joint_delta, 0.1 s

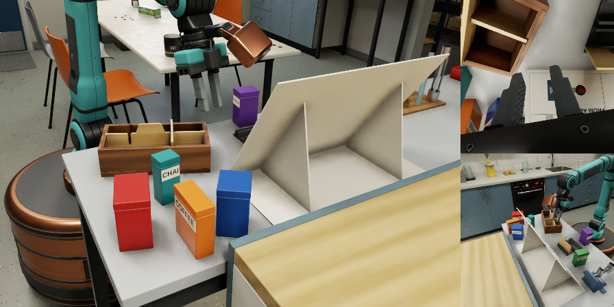R joints 30 1 97 2 65 -6, 645 -331 984, 26 -12 -96, 42 91 0, 29. Base. Camera 951 -1110 1334, -27 83 -49, 94 33 3

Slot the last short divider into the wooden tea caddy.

R494516478559510316501
